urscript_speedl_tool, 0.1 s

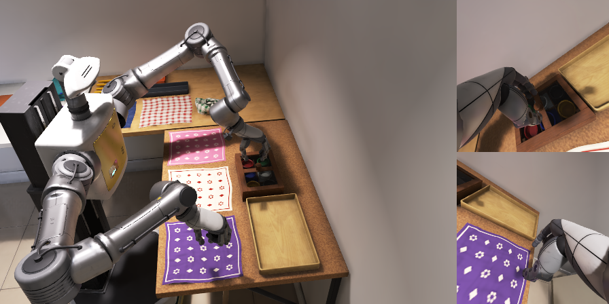R -76 898 697, 0 100 0, 100 0 -7, 36, tips 13 15 134, 16 87 135, 7 47 80, -11 43 71. L 64 892 1074, 0 100 1, -99 0 -12, 43, tips 14 -21 134, 25 -80 136, 7 -81 135, -11 -81 132. Base. Camera 1805, -2 63 78, 100 4 0

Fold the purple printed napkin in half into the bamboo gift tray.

speedl(in_tool([0.000, 0.000, 0.000, 0.00, 0.00, 0.00]), a=5) # right
rq_move(167) # right
set_thumb([0.000, 0.000, 0.000]) # right
set_index([0.000, 0.000, 0.000]) # right
set_middle([0.000, 0.000, 0.000]) # right
set_ring([0.000, 0.000, 0.000]) # right
speedl(in_tool([0.141, 0.120, 0.000, -0.01, -0.01, 0.11]), a=5) # left
rq_move(148) # left
set_thumb([0.000, 0.000, 0.000]) # left
set_index([0.000, 0.000, 0.000]) # left
set_middle([0.000, 0.000, 0.000]) # left
set_ring([0.000, 0.000, 0.000]) # left
set_base([0.000, 0.000, 0.00])
